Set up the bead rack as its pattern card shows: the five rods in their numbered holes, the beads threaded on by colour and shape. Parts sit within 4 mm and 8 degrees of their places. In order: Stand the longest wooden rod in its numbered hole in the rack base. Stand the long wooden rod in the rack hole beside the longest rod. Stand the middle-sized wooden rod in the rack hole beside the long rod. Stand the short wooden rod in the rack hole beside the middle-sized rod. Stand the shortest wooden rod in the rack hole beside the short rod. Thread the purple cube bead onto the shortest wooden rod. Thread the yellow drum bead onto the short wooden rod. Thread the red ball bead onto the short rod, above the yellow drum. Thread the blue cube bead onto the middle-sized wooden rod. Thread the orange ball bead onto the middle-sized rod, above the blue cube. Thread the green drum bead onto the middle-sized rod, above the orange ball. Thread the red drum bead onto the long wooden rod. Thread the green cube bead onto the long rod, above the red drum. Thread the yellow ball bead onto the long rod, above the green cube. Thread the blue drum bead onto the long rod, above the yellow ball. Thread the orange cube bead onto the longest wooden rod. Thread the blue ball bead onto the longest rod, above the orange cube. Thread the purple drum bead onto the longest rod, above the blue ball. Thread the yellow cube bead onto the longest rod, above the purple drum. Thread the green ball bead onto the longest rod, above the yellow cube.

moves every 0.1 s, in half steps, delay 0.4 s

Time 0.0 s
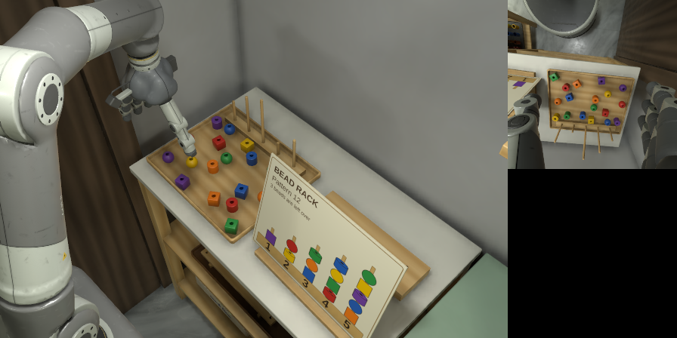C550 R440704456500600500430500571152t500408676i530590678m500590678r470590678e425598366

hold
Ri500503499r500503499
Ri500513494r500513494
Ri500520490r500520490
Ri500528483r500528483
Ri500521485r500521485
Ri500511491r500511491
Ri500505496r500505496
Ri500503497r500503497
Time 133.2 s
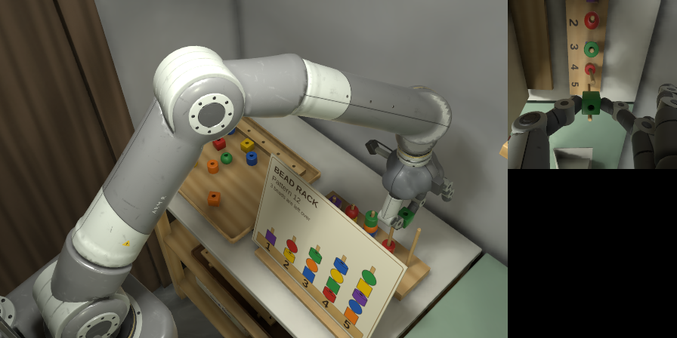C550 R566727410508600498575495566023t500474675i530606672m500520678r470595676e476616382

R485508527
R488512524
R493514515
R498512506
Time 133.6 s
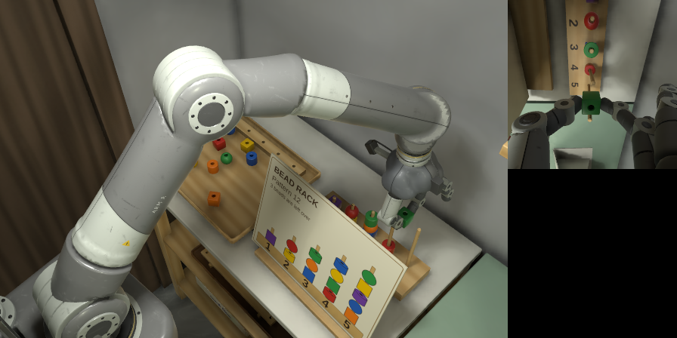C550 R566727411508600498575495566023t500474675i530606672m500520678r470595676e476616383

R499510502
R500512500
R501514498
R501522496
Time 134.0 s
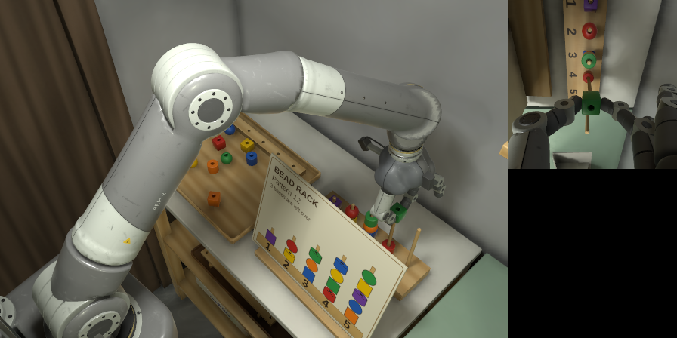C550 R564730415508600498575495566023t500474675i530606672m500520678r470595676e475617385

R498532493
R498548493
R500562494
R500568497
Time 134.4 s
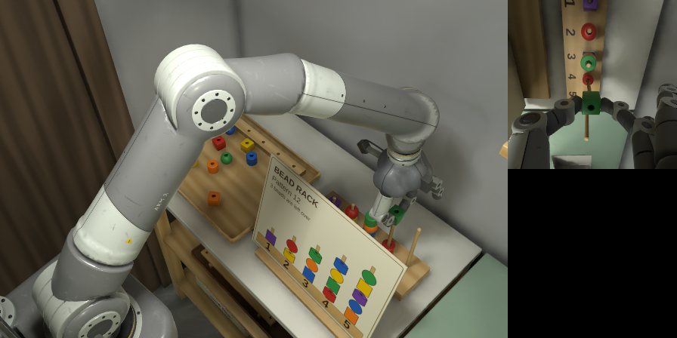C550 R564733415508600498575495566023t500474675i530606672m500520678r470595676e477618385

R498564499
R498548499
R500532500
R500518500
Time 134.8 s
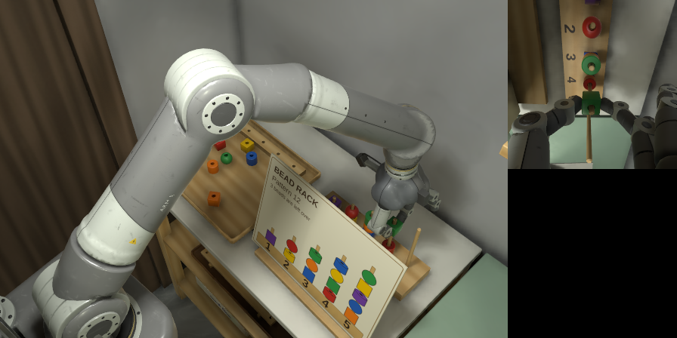C550 R564745413508600498575495566023t500474675i530606672m500520678r470595676e481622387

R500506500
hold
R500500500
R500500500
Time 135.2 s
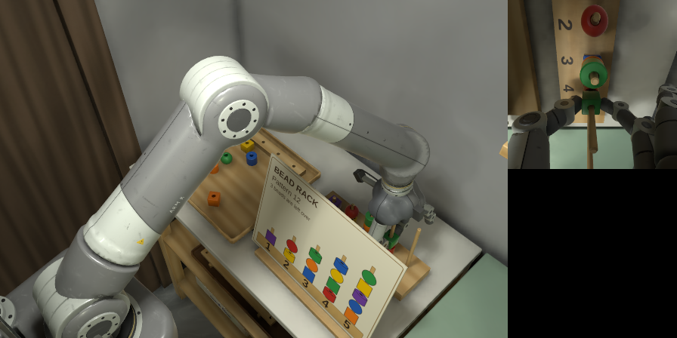C550 R563754414508600498575495566023t500474675i530606672m500520678r470595676e484626389

hold
Rt500507498m500489496
R500500500t500503499i500501500m500496499
R500502500t500499500m500501500
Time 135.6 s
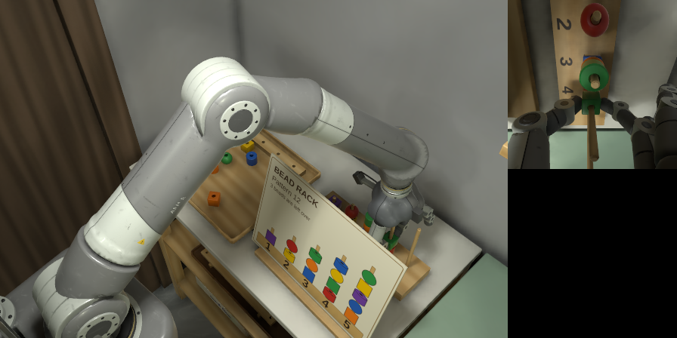C550 R563755414508600498575495566023t500474675i530606672m500520678r470595676e484626389

Rt500498500m500502500
Rt500496500i500500501m500503500
R500496500t500495500i500498502m500504500
R500488500t500489500i500508494m500513500r500514493
R500470500t500493500i500508494m500511500r500520489
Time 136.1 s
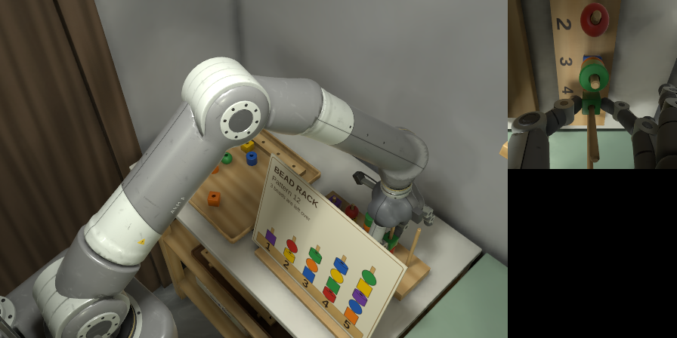C550 R563755414508600498575495566026t500472675i530606671m500522678r470595676e484626389

R500452500i500514489r500520488
R500436500i500512491r500515489
R500428500i500511491r500510492
R498442506r500507494
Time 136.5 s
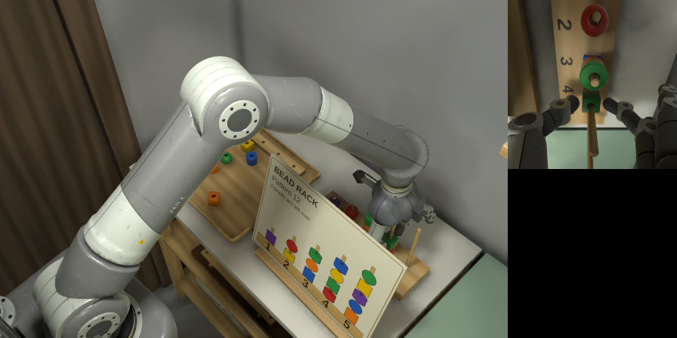C550 R563752414508600498575495566044t500464676i530610669m500532678r470607670e482624388

R493462515i500502498
R487482525i500505496r500502498
R479494540
R463508566502500501500i500503497
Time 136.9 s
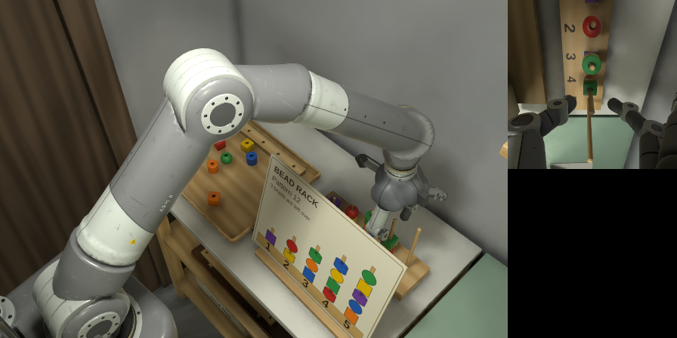C550 R563738414509600498575494566048t500463676i530621660m500534678r470622659e478619385

R448516590
R439520598
R435520597502500501500
R431520591
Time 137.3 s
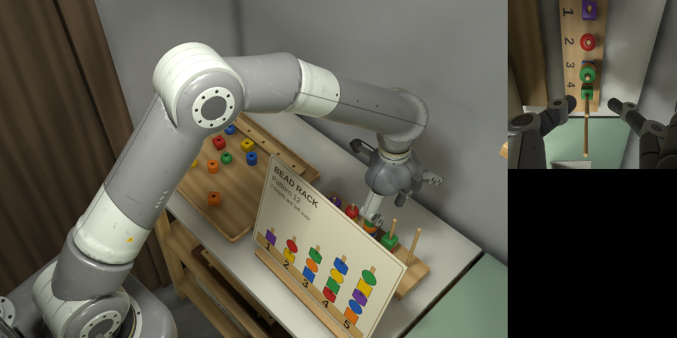C550 R558736423508600499575495566048t500463676i530625657m500535678r470624657e474618388

R428520589
R422522586502498501500
R417522580
R413520573502500501500
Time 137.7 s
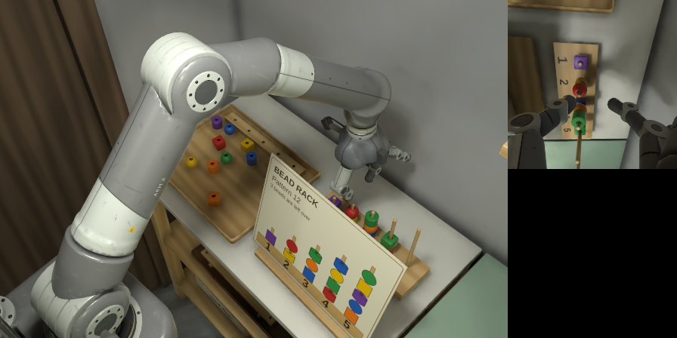C550 R544740444507600499575495565048t500463676i530625657m500535678r470624657e469620397

R408520572
R405522566502500501500
R401522558503500503500
R398522550e451500524
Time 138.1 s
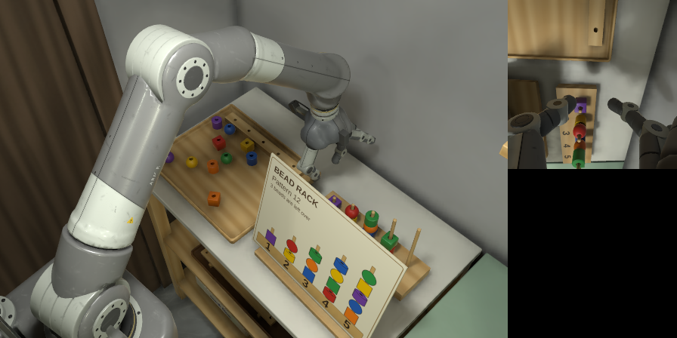C550 R526745462507600500575495566048t500463676i530625657m500535678r470624657e461622405

R395520547
R392522542502500501500
R392520535
R390520528
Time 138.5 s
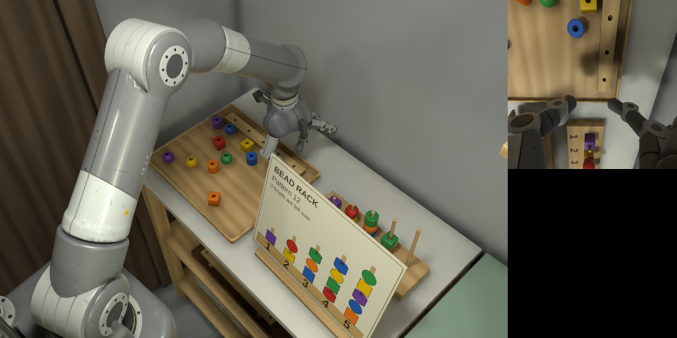C550 R504750476506600501575495565048t500463676i530625657m500535678r470624657e452623412

R386520524502498501500
R385522518503498503500
R389520514
R403518507
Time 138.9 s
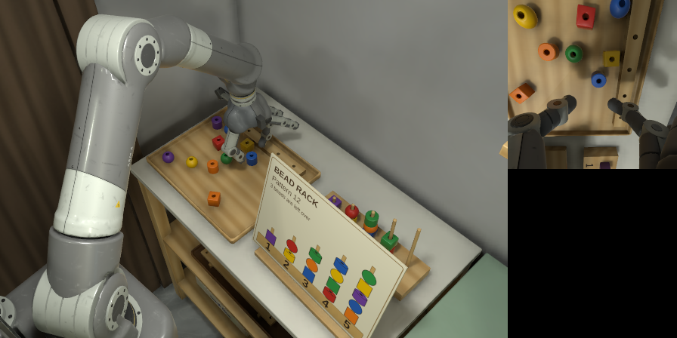C550 R480755484505600502576495565048t500463676i530625657m500535678r470624657e440623416

R418516504
R440512500
R460506501502500501500
R476504501
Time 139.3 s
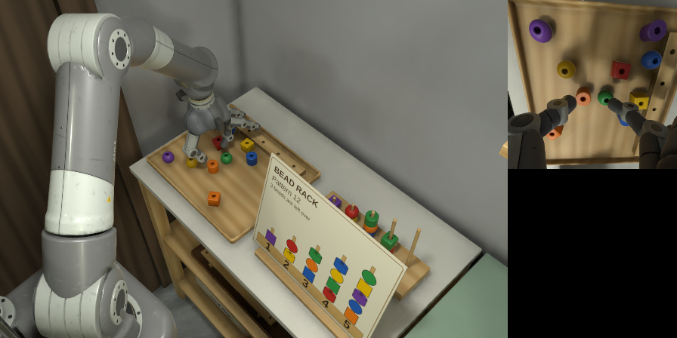C550 R456759487505600503575494566048t500463676i530625657m500535678r470624657e429622417

R487502500
R496502499
R498500499
hold
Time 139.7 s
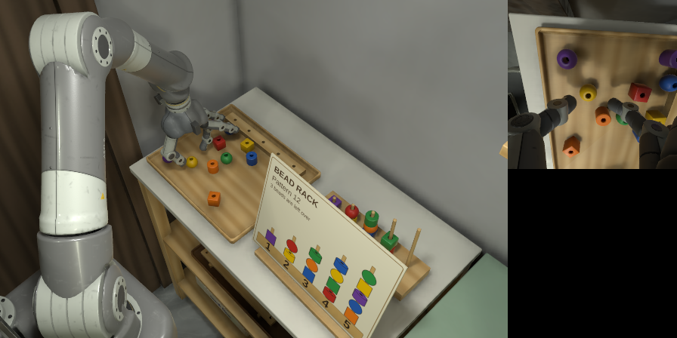C550 R446761487504600504575494566048t500463676i530625657m500535678r470624657e424622417

hold
R501516498t500504500m500495500
R503530500
R502530501t500504500m500495500
R500520500t500504500m500495500
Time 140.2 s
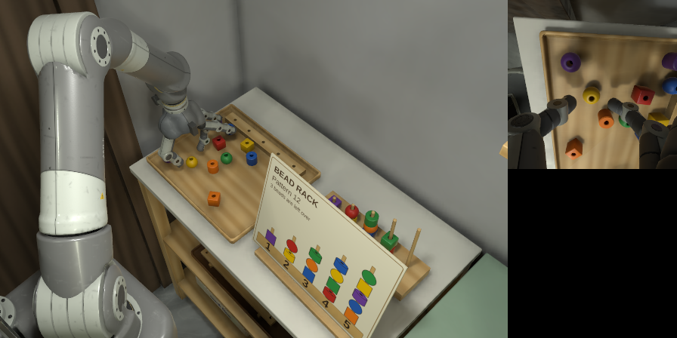C550 R445761487504600504575495566048t500463676i530625657m500535678r470624657e424622417

R498512499t500504500m500495500
R500506500t500504500m500495500
Rt500504500m500495500
Rt500504500m500495500
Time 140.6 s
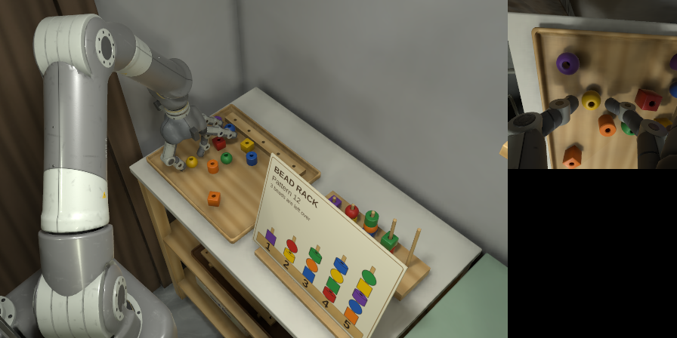C550 R445767487504600503575495566038t500467676i530625657m500529678r470624657e425625420

R500500500t500504501m500495500
Rt500501500m500497499
R500498500t500504499i500497503m500492497r500497503
R500492500t500507497i500493506m500487495r500493506
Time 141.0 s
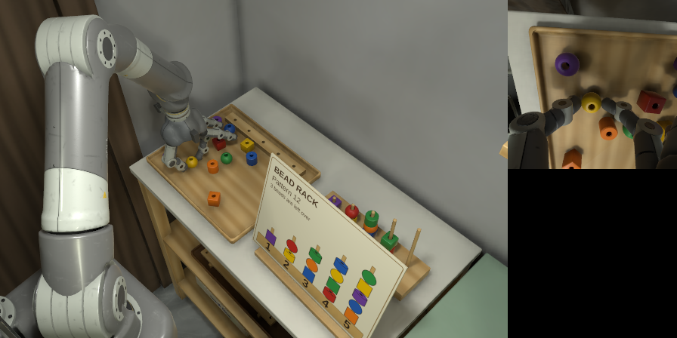C550 R445768487504600504575495566028t500472676i530625657m500523678r470624657e425626421

R500482500t500509497i500493506m500486495r500493506
R501472498t500510497i500492506m500485495r500492506
R508470496i500492506r500492506
R518470494i500492506r500492506
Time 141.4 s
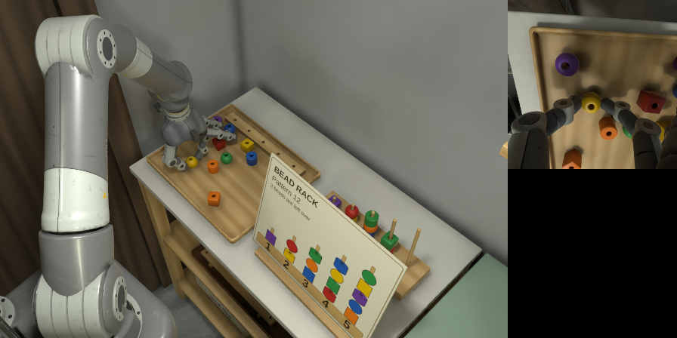C550 R445767487504600504575495566026t500472676i530622659m500522678r470622660e425625420

R543466492i500492505r500492505
R568462484i500492505r500492505
R592462475i500492505m500486495r500492505
R607462469i500492505r500492504
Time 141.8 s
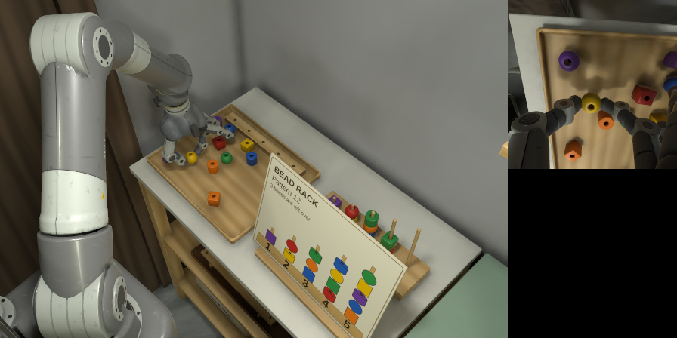C550 R447761487504600504575494566025t500473676i530612667m500521678r470612667e425622417

R611464465
R610468462
R608470458r500495502
R610472454
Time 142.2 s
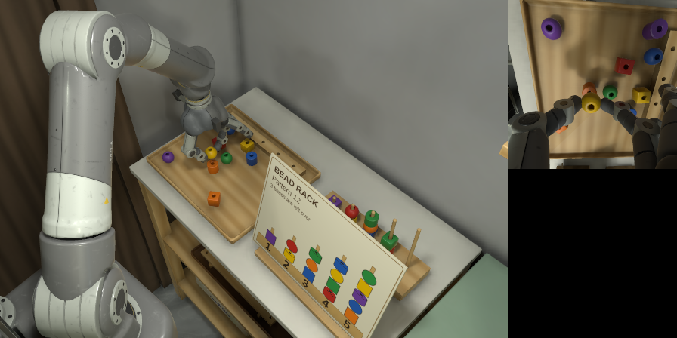C550 R466753482504600504575494566025t500473676i530603673m500521678r470602673e434618412

R608472449
R606472445
R603474443
R603474440
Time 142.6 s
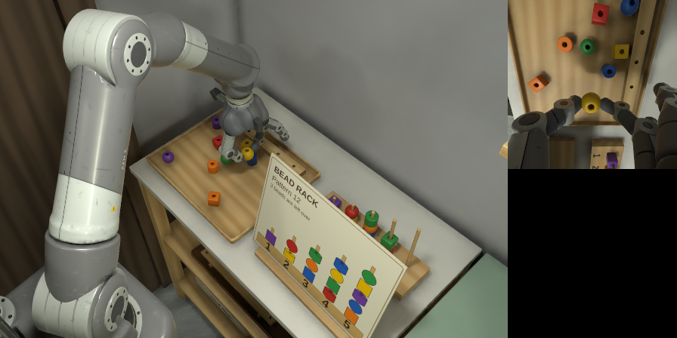C550 R490746472504600504575495566025t500473676i530600675m500521678r470596676e445615405

R599474435
R596474432
R596472429
R591474425e531502476
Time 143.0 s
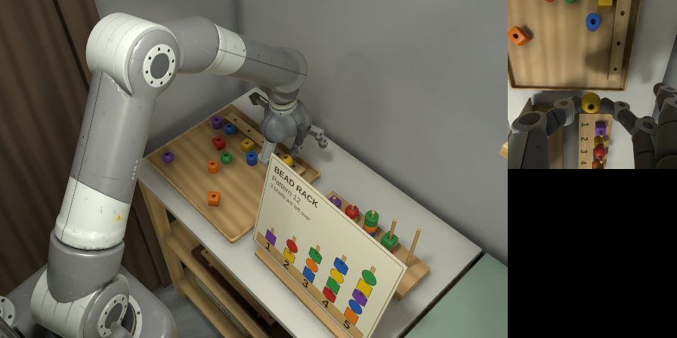C550 R513740460504600504575495566025t500473676i530599675m500521678r470595676e455614399

R588474423
R585476420
R585476417
R583478413
